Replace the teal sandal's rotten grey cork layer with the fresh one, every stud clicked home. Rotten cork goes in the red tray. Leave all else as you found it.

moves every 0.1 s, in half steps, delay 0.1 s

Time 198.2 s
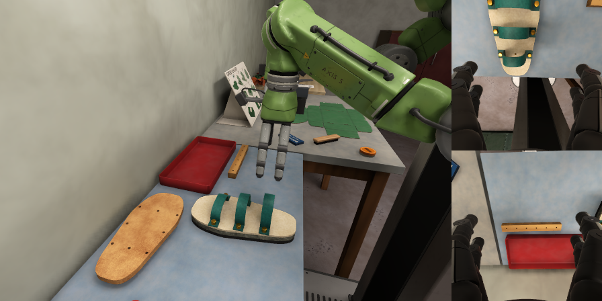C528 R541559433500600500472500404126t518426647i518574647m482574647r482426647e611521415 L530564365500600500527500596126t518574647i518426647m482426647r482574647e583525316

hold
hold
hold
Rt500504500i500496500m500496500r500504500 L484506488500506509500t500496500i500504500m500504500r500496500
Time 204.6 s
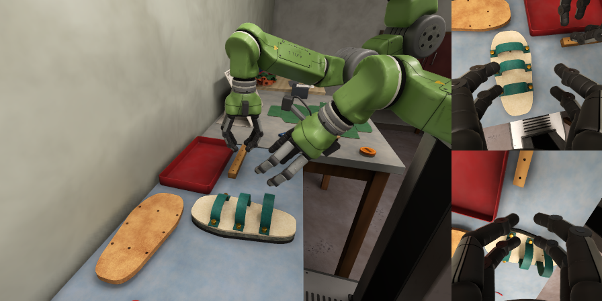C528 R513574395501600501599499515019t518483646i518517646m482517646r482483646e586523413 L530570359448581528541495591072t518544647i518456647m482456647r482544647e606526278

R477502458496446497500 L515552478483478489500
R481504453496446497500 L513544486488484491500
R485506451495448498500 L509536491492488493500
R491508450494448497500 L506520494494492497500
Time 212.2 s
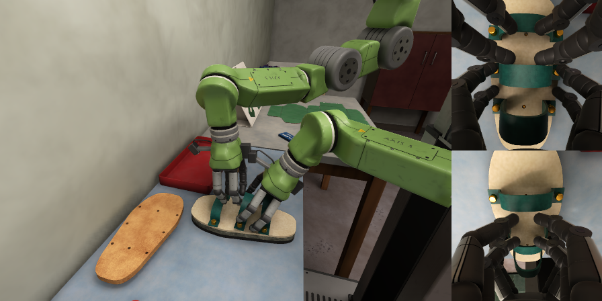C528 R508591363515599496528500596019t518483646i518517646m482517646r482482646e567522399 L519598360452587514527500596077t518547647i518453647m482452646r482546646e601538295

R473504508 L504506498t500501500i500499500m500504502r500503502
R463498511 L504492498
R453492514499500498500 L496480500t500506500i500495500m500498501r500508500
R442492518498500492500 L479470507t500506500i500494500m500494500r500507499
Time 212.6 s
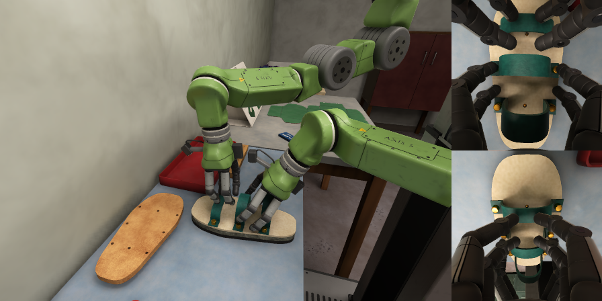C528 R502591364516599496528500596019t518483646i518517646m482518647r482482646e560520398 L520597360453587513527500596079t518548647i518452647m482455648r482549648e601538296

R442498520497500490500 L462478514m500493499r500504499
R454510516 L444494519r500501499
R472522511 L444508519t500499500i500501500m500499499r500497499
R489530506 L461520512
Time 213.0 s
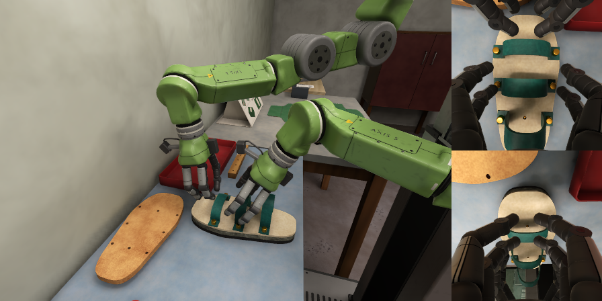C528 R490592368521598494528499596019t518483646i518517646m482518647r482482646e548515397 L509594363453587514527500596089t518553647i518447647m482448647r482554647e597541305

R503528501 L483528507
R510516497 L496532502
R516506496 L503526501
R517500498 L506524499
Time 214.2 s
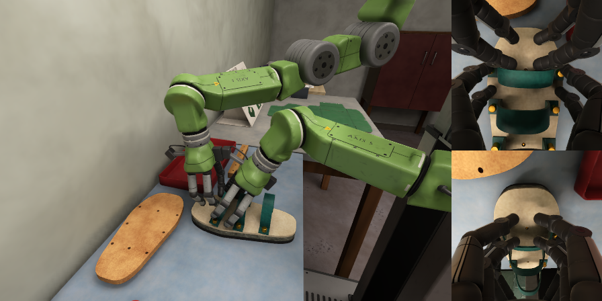C528 R495595367520598494528500596019t518483646i518517646m482517646r482482647e552519398 L505598364452586514527500596088t518552647i518448646m482447646r482551646e595543307

R482510505r500501500 L504518498i500501500
R469512510 L504510498t500504500i500497500m500499501r500507501
R462502514498502501500 L504498498i500496500m500498501r500508501
R465496515498506501500 L504486500r500508500
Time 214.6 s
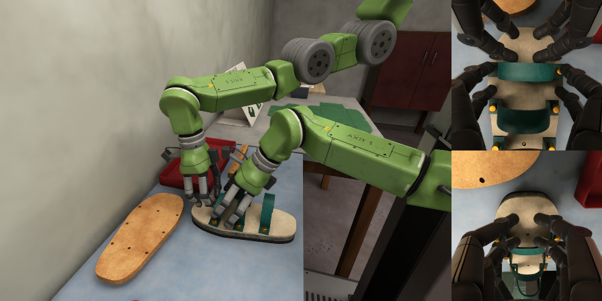C528 R491597368521598494528500596019t518483646i518517646m482517646r482483647e547517397 L505598364453587514528500596091t518554647i518447647m482448647r482553647e595543307

R480496513496516500500 L504474500t500507500i500493500m500491500r500510499
R494498515493526499500 L504472500500500500500t500511500i500488500m500487499r500510499
R503500514493530499500 L507478501500500496500t500514500i500484500m500483499r500513499
R506502515493530499500 L507486501497500490500t500512500i500488500
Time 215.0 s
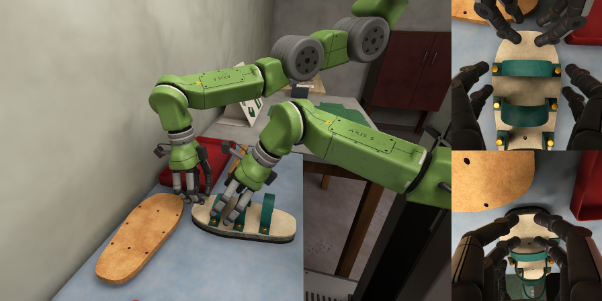C528 R486597370520597488542503591019t518483646i518517646m482517646r482483647e546518400 L506594364453587514528500596112t518564647i518436647m482437647r482566647e595542307

R506506515493530499500 L509494500494500485500m500493500r500505500
R503504514493530499500 L509496500494500481500i500498500m500498500
R502504512493528499500 L511498499495500478500
R503504510493526499500 L512498498494500476500
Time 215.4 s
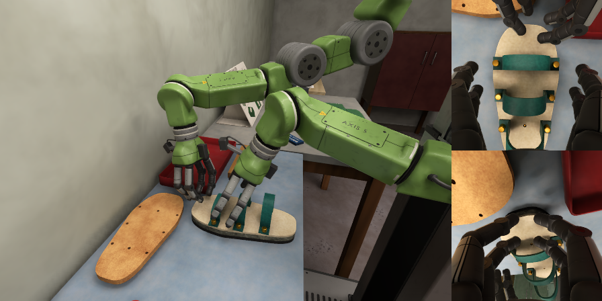C528 R487598373517596478561507579019t518483646i518517646m482517646r482483647e550522405 L508593363464593511528500596126t518574647i518427647m482427647r482573647e591542312

R505502509495520498500 L512498498492500477500
R506500506497512499500 L512498498492500477500
R504500503498506501500 L512498498494500476500
L512498496494500476500
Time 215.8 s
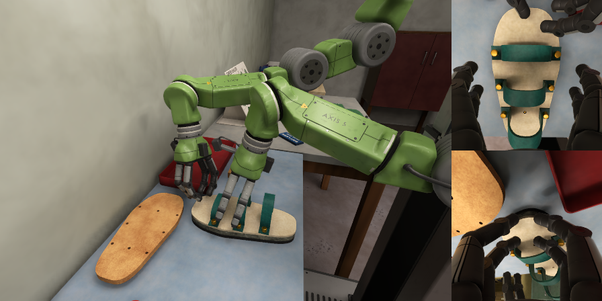C528 R487598374514595473571509570019t518483646i518517646m482517646r482483647e553524407 L511593363481598506528500596126t518574647i518426647m482427647r482573647e585541317

L510498497493500479500
L508498498494500481500
L508498498496500484500
L506498499496500488500
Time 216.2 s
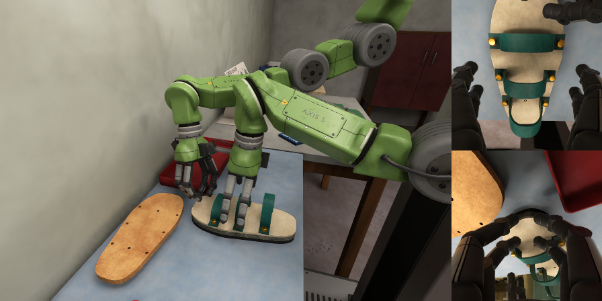C528 R487598374514595473571509570019t518483646i518517646m482517646r482483647e553524407 L513592362497600501528499596126t518574647i518426647m482427647r482573647e579539320

hold
hold
hold
hold
hold
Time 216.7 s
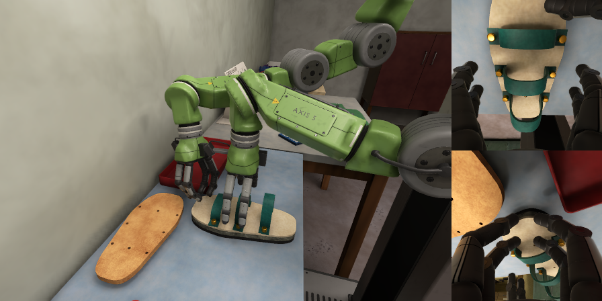C528 R487598374514595473571509570019t518483646i518517646m482517646r482483647e553524407 L513592361500600500528500596126t518574647i518426647m482427647r482573647e578539321

R503498501
R504498500
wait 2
R503510501 L507514501t500499500i500501500m500501500r500499500
R503522501 L511530499t500497501i500505502m500505502r500495502
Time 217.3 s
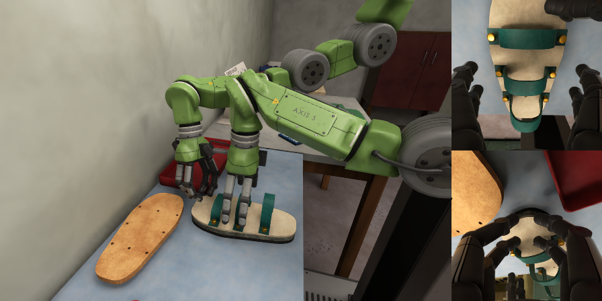C528 R487598374514595473571509570019t518483646i518517646m482517646r482483647e553525407 L513593361500600500528500596126t518574647i518426647m482427647r482573647e579539321

R503522501 L511538499t500495502i500508503m500508503r500492503
R503518501500502500500 L506540499t500500499i500500499m500499500r500501500
R501516502m500501501 L504538500
R504520503 L503534501t500502499i500496498m500496498r500504498
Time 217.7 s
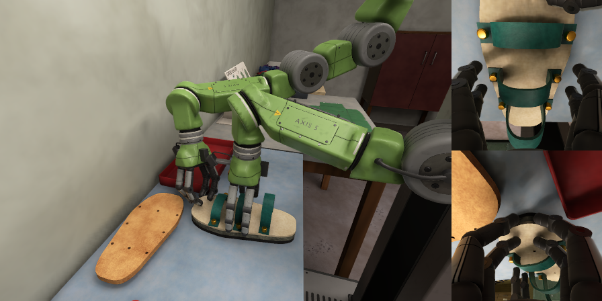C528 R487602374514595473571509569019t518483646i518517646m482516645r482483647e552525407 L515601361501600500528500596124t518571647i518431648m482431648r482570648e580541320

L500520500
Rm500503503
Rm500504504
R503518501m500505504 Lt500497500i500503500m500502500r500498500
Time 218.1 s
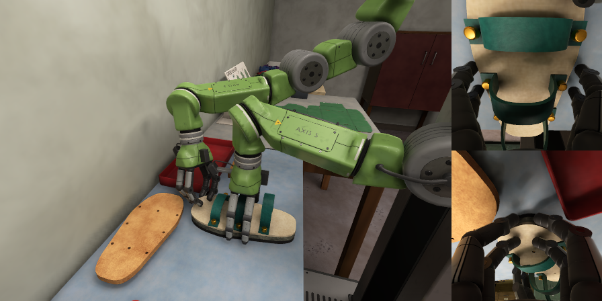C528 R487602374514595472572509569019t518483646i518517646m482515644r482483647e551525407 L515605361500600500528500596126t518572647i518428646m482428647r482572647e580542320

Rm500505505r500499500 Lt500495500i500505500m500505500r500495500
Rm500506505 Lt500495500i500505500
R503518501 Lt500496500i500505500m500504500r500496500
Rm500507505 Li500500501m500504500r500496500
Rm500508505 Lt500498500i500499501m500504500r500496500
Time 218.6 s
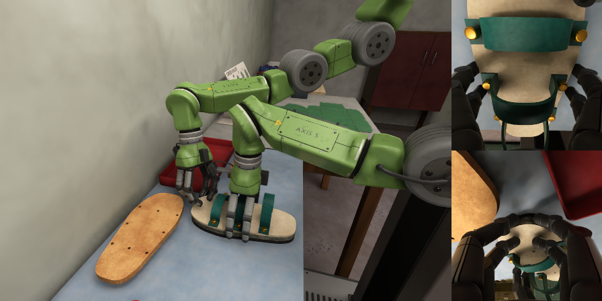C528 R487602374515595472572509569019t518483646i518517646m482515645r482482647e551525407 L515605361500600500528500596117t518565647i518432646m482436647r482564647e580542320

Lt500498500m500504500r500496500
Rm500508505r500501500 Lt500497500m500504500r500496500
Rm500509506 Lt500497500m500499500r500496500
Lt500502500i500499500r500496500
Rm500510505 Lr500496500
Rm500510505 Lr500496500
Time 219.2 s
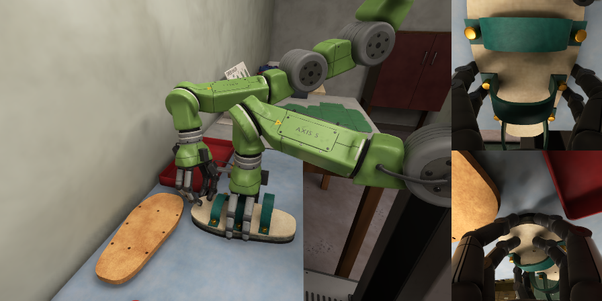C528 R487602374515595472572509569019t518483646i518517646m482516646r482483647e551525407 L515605361500600500528500596119t518566647i518430647m482436647r482558647e580542320

Rm500511505 Lt500497500i500503501m500503501r500498500
Lt500493501i500508502m500508501r500493501
Rm500512505 Li500508502
Lm500507501
Lr500493501
Rm500513505
hold
L500498500
Rm500513505 L500496500
Rm500514505 L498492501
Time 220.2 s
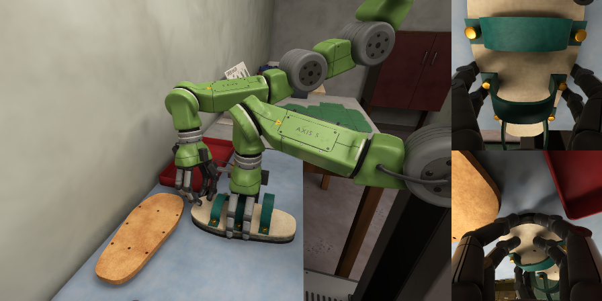C528 R487602374515595472572509569019t518483646i518517646m482516646r482483647e551525407 L515604361500600500528500596114t518563647i518432647m482438647r482557647e580542320

L498488501
L498484501
R506520503 L500484500
R506508503m500514505 L500492500e500504500
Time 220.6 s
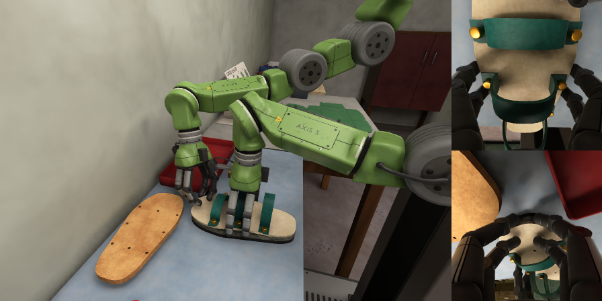C528 R487602374515595472572509569019t518483646i518517646m482517646r482483647e551525407 L515602361500600500528500596113t518562647i518433648m482438647r482557647e580541320

R505494502 L498496501e498506501
R505484502m500515504 L500496500
R505480502 L500492500
R504484500m500497498 L502488499
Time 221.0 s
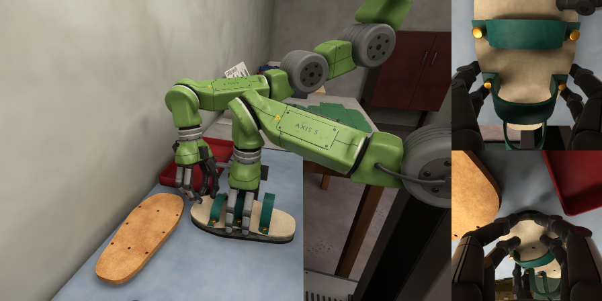C528 R487599375514595473572509569019t518483646i518517646m482530651r482483647e553525407 L515601361500600500528500596112t518562647i518433648m482439647r482557647e580542320

Rm500489496 L503486501
Rm500489496 L503488501i500504501
L502488499
Rm500497499
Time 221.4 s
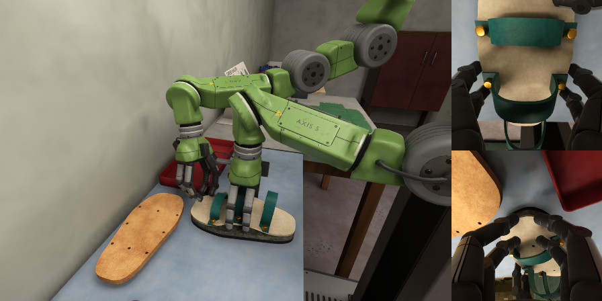C528 R487598374514595473572509569019t518483646i518517646m482519647r482483647e553525407 L515598361500600500528500596111t518561647i518434648m482439647r482556647e580541320

L503496501
hold
hold
hold
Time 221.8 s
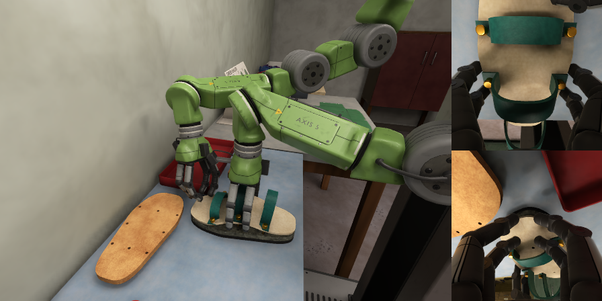C528 R487598374514595473572509569019t518483646i518517646m482518647r482483647e553525407 L515598361500600500528500596111t518561647i518434648m482439647r482556647e580541320

hold
R496482522t500495500i500505500m500504500r500495500 L501490502
R492466543502504499500t500490500i500510500m500510500r500489500 L501480502
R500464555507522501500t500485500i500515500m500515500r500485500 L503472501
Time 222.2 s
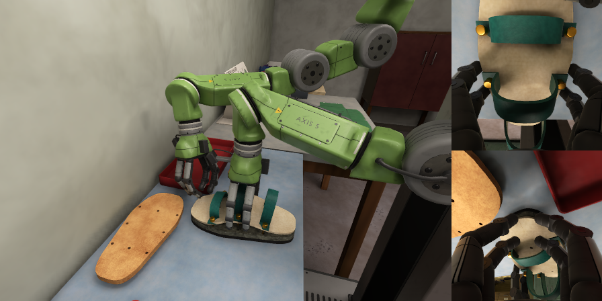C528 R486595379514595473572509568028t518478647i518522646m482522647r482478647e553524409 L515596361500600500528500596111t518561647i518434648m482439647r482556647e580540320

R511470558513538500500t500483500i500517500m500517500r500483500 L502470499500502500500
R518474554515546499500t500483500i500518500m500518500r500482500 L497466499500506500500
R518476550515548499500t500483500i500518500m500518500r500482500 L490466499500512500500
R517478548518548499500t500483500i500519500m500518500r500481500 L477478495500522500500
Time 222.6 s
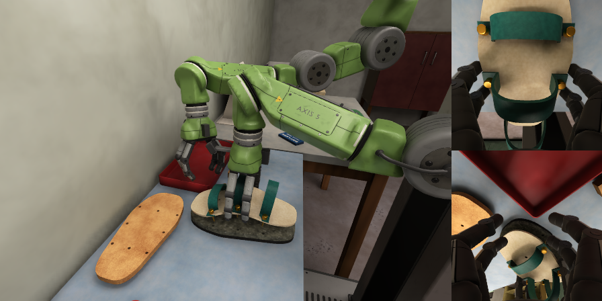C528 R489589391506598480591503542071t518456647i518543647m482543647r482457647e562526412 L514589361500600500532500595111t518561647i518434648m482439647r482556647e579538321

R515480549518548499500t500483500i500518500m500518500r500482500 L464490492500532500500
R515480549515548499500t500484500i500518500m500518500r500482500 L454496491500542500500
R517478548515548499500t500483499i500518499m500518499r500482499 L449496489500548500500
R518480545515544499500t500488500i500514500m500513499r500486499 L449496489498550501500
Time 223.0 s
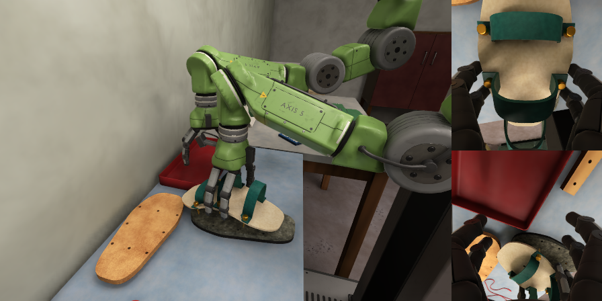C528 R492584402501600490600500507117t518433647i518566647m482566647r482434647e568528414 L504588359501600500559499581111t518561647i518434648m482439647r482556647e571539325

R516482542515540499500 L450496488499550503500
R511486533512532498500t500497500i500502500m500503500 L448496487501550502500
R508488523509522500500 L448496487501548502500
R506494511504512500500 L449498489500548500500
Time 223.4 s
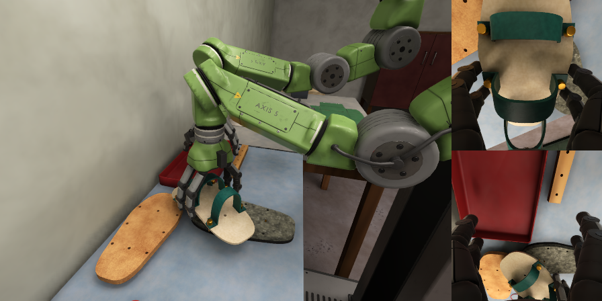C528 R494581410500600499598500482126t518426647i518574647m482574646r482425646e570527415 L492588356501600500584499554111t518561647i518434648m482439647r482556647e562539328

R504498503502504499500 L451498490500548500500
L456496490499542503500
L466496491499534503500
L476496493501526502500
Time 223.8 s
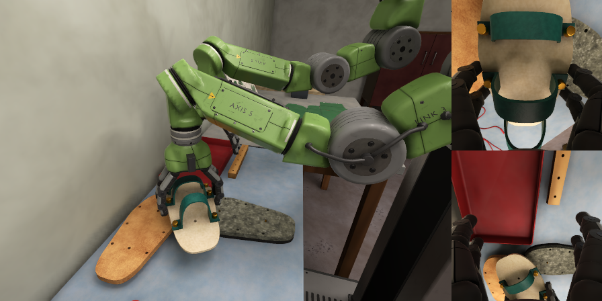C528 R494581410500600500598500480126t518426646i518574647m482574647r482425646e570527415 L482588354501600500597499524111t518561647i518434648m482439647r482556647e554539330

L484496495501518502500
R503500501 L492496498500510500500
Le495510503
hold
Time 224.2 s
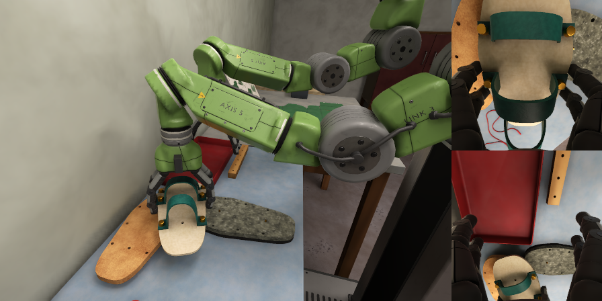C528 R494581410500600500598500481126t518426646i518574647m482574647r482425646e570527415 L480587353501600500599499515111t518561647i518434648m482439647r482556647e551539330

L501498502
hold
hold
L493496495503506501500
